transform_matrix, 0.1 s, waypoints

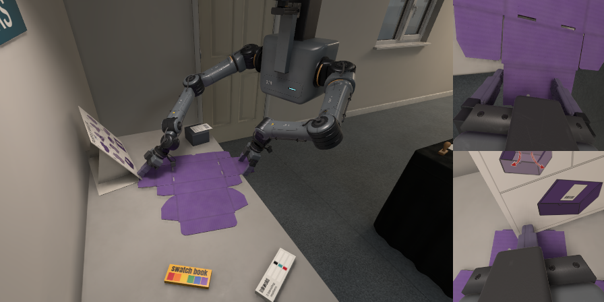R 734 -296 29, 69 -27 -66, -37 -93 0, 0. L 323 -7 17, 26 -33 -91, -58 -81 13, 94. Base. Camera 1089 632 760, -59 -59 -55, -71 70 2
right matrix: 0.620 -0.365 0.695 0.734 -0.241 -0.931 -0.274 -0.296 0.747 0.002 -0.665 0.029; gripper: 0.000
left matrix: 0.776 -0.576 0.256 0.323 -0.488 -0.806 -0.333 -0.007 0.398 0.134 -0.907 0.017; gripper: 0.094
base: 0.000 0.000 0.000

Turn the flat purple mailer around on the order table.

right matrix: 0.627 -0.350 0.696 0.739 -0.235 -0.937 -0.259 -0.296 0.743 -0.002 -0.670 0.027
left matrix: 0.768 -0.593 0.240 0.321 -0.500 -0.791 -0.353 -0.015 0.399 0.152 -0.904 0.019
